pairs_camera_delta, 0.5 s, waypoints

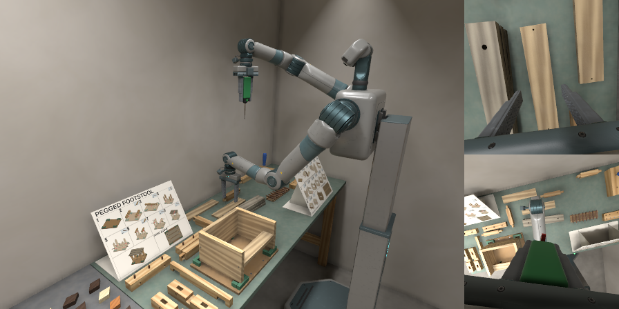R 68 -291 1397, -1 95 31, 84 -16 51, 42. L -13 267 1629, -1 95 30, -80 -18 56, 80. Base. Camera 823, 1 -95 -31

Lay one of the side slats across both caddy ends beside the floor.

R: position x=+0 y=-1 z=+0 grip=-10 | L: position x=-2 y=+53 z=+16 rotation rx=+0.3 ry=+0.2 rz=+0.2 | base forward=+0 left=+0 turn_left=+0.0
